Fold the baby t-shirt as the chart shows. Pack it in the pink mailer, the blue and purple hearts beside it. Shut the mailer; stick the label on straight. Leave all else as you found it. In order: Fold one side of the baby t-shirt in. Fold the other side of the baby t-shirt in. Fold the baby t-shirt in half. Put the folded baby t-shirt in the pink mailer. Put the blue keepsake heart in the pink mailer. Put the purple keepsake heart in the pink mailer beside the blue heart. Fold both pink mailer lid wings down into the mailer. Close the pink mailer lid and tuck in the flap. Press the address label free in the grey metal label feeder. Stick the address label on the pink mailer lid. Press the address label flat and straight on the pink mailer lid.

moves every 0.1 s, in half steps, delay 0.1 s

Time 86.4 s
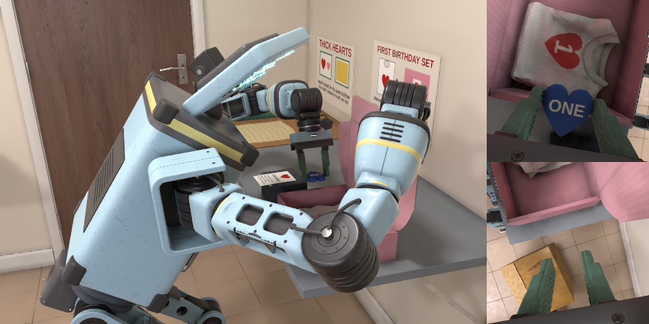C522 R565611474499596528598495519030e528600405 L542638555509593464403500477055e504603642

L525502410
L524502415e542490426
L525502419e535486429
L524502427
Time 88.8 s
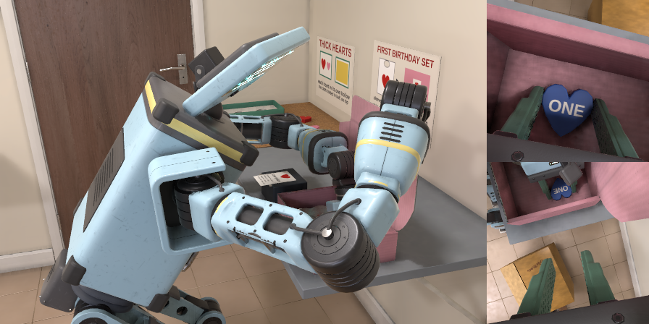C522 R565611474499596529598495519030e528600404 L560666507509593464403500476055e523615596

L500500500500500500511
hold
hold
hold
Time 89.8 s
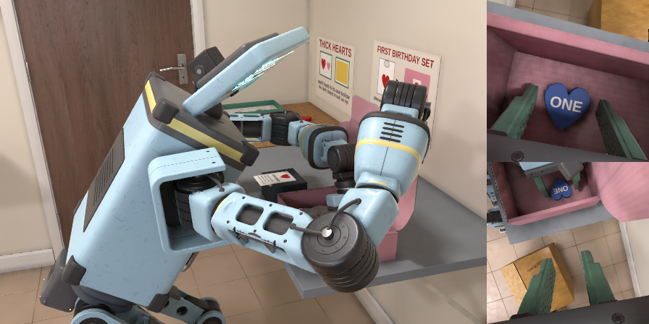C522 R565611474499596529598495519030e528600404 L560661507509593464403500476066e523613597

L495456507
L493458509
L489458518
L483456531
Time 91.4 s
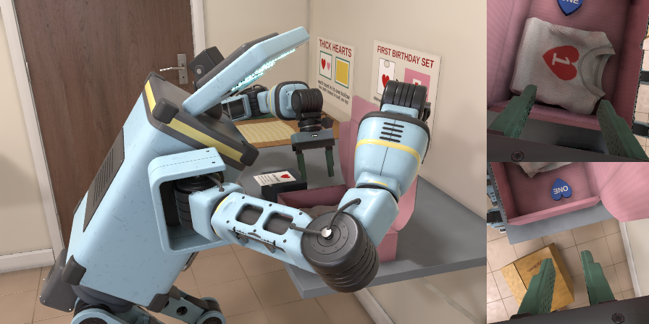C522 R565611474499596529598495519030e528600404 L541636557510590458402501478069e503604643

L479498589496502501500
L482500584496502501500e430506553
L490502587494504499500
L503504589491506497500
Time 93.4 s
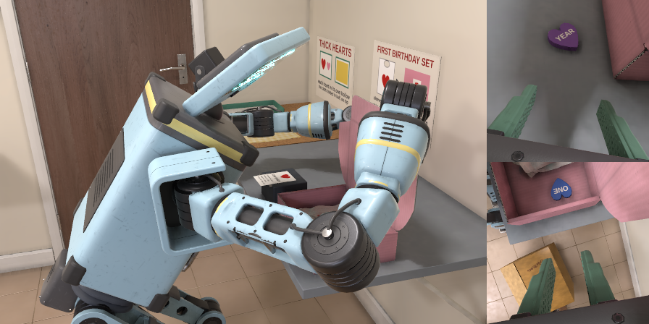C522 R565611474500596529598495519030e528600405 L584655585504570429400500495069e506622637

L520516428
L515512435
L510512439500498500500
L505508444
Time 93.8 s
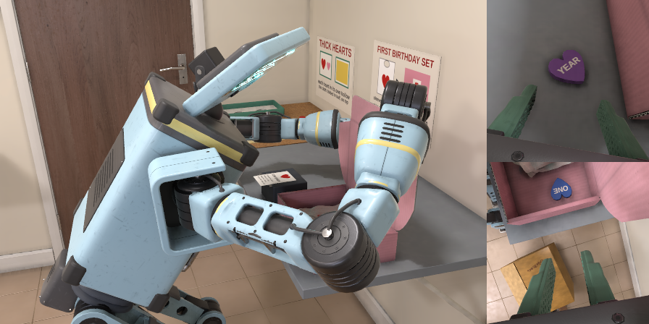C522 R565611474499596529598495519030e528600405 L588659569504570428400500494069e511623628

L502504465
L500502490
hold
hold
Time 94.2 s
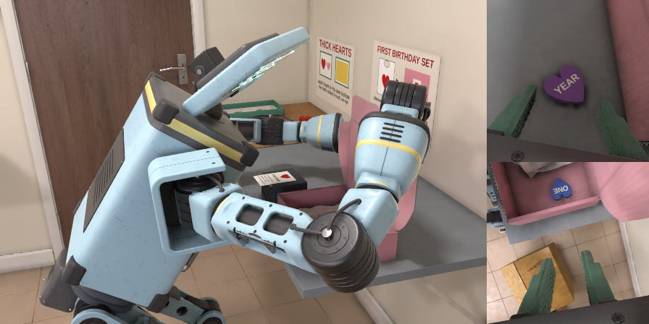C522 R565611474499596529598495519030e528600405 L589660563505570428400500494069e513624624

L502510487
L504518475
L504520473
L503516479
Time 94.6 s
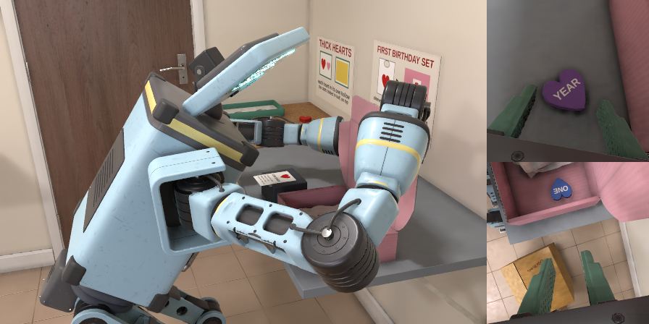C522 R565611474499596529598495519030e528600405 L589662560505570428400500494069e514626623

L501514484
L502512487
L501510492
L501508494
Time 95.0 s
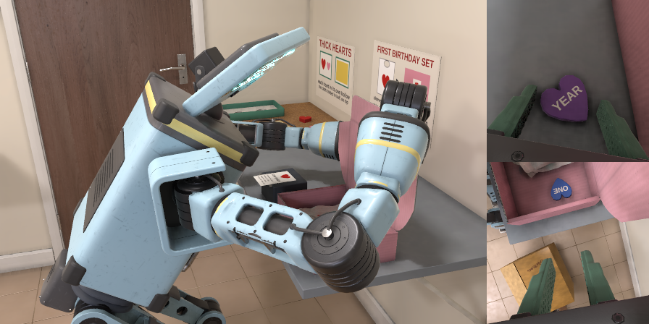C522 R565611474499596529598495519030e528600405 L590665556504570428400500494069e515627620

hold
hold
hold
L500500502500500500496
hold
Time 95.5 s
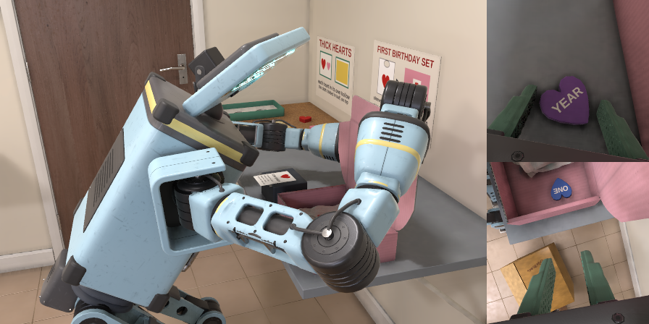C522 R565611474499596529598495519030e528600405 L590666556505570428400500494068e515628619

L500500500500500500496
hold
L500500500500500500496
hold
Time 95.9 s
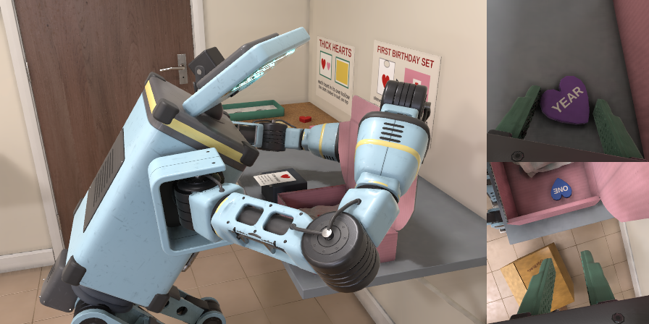C522 R565611474499596529598495519030e528600405 L590666556505570428400500494057e515628619

L500500500500500500496
hold
L500500500500500500496
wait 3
L498488514
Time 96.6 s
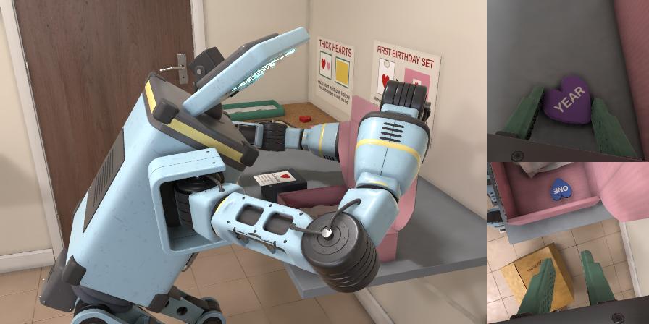C522 R565611474499596529598495519030e528600405 L590666556505570428400500494053e515628619

L497476533
L496470545e491480530
L490472550e488480535
L486472561e482486540
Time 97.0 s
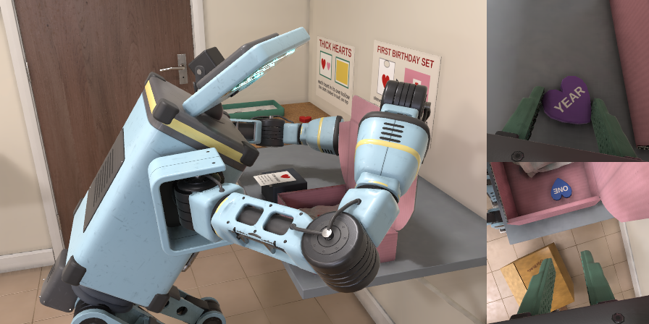C522 R565611474499596529598495519030e528600405 L589661564505570428400500494053e513625623

L482472572e477488544
L478474583e474486549
L477474591
L477474589
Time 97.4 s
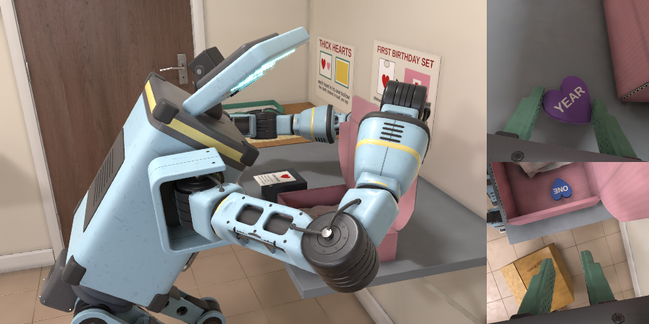C522 R565611474499596529598495519030e528600404 L585655580505570428400500494053e508622633

L475472581
L465472567502500502500
L451470557504500501500
L431468548e437484561
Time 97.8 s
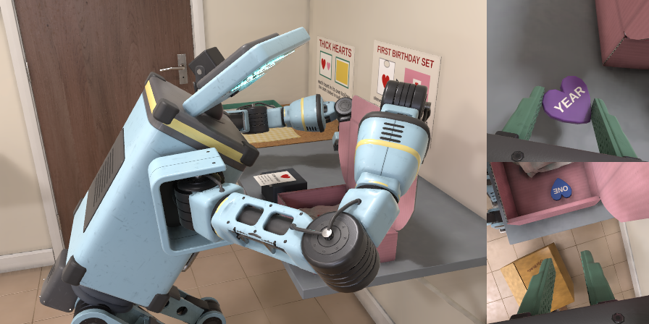C522 R565611474499596529598495519030e528600405 L578649597505570429400500494053e501620643

L417468536502502502500
L413470523504502501500
L412474507504500501500
L417476488504502501500
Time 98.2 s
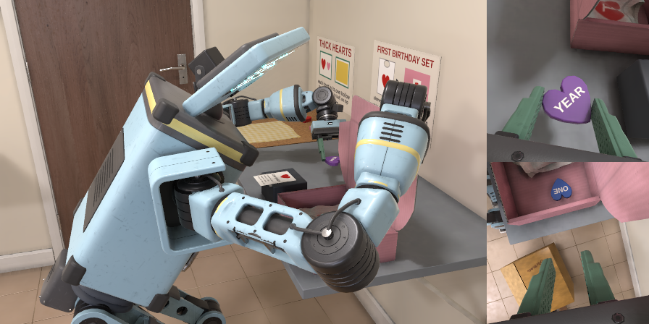C522 R565611474499596529598495519030e528600404 L560642604505573432400500494053e486617656

L420478471504504501500e446484529
L423480454504504501500
L425482444502504502500
L439486441502504500500
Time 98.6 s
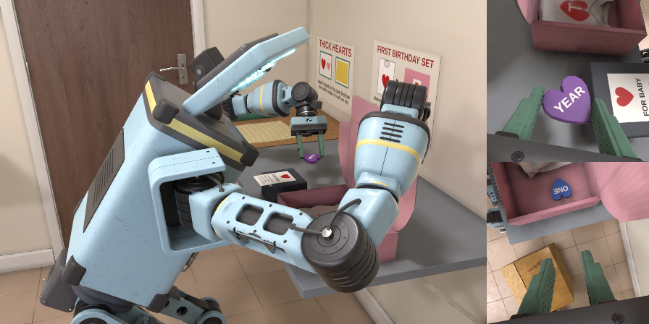C522 R565611474499596529598495519030e528600405 L542638597503575434400500495053e474615663

L455492441502504500500
L473496438502504502500
L487498433
L495498426500502500500e541498481
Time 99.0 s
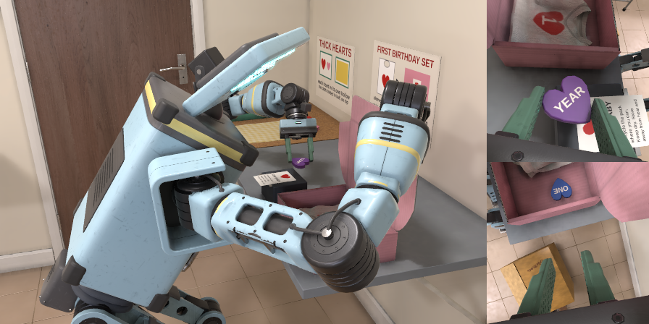C522 R565611474499596529598495519030e528600405 L533636583501577436400500498053e473614664

L501500421e552496473
R500500500 L506500414500502500500e559496468
L506500406500502500500
L509500401
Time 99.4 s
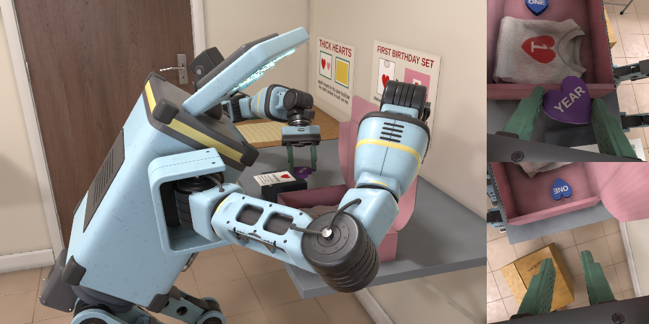C522 R565611474499596528598495519030e528600405 L534636565500577436400500499053e484614658

L510502403500502500500
L512500403e568492438
L512502405500502498500e564488434
L513502409500502498500
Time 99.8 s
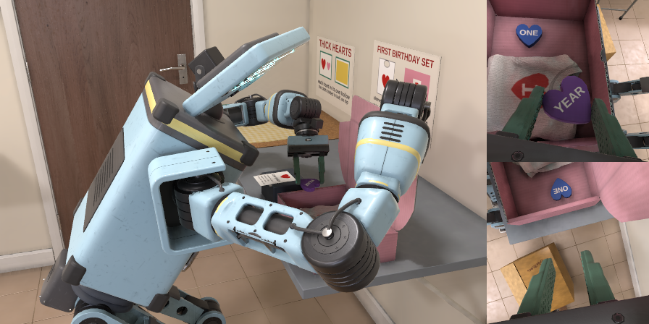C522 R565611474499596528598495519030e528600405 L536637543499577437400499501053e500613645

L511502413500502500500
L511502421
L510504429
L509510436500500498500e531494444
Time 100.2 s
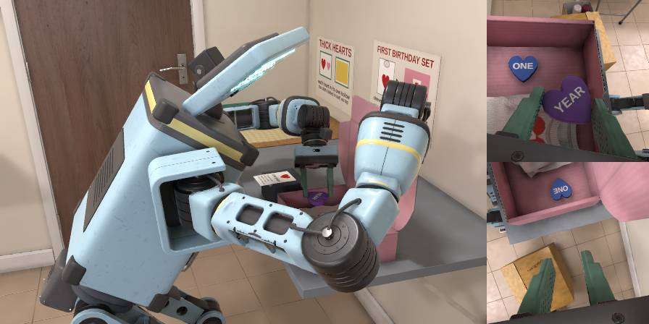C522 R565611474499596528598495519030e528600405 L539637525498578437400499502053e512612630

L508520440e526498449
L507532444500500500500e521508454
L505540448
L505544461
